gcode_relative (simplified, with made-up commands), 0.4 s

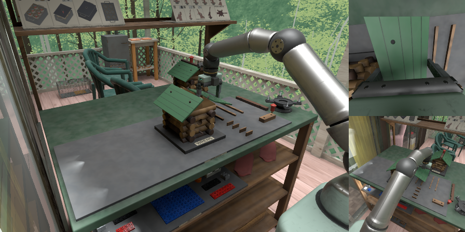R 695 -56 100, 0 0 -100, 0 -100 0, 109. Camera -55 643 504, 75 -50 -44, -55 -83 0

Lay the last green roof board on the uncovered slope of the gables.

G91 G1 X-27.0 Y32.3 Z70.4 A4.9 B-0.1 C0.0 S106.3
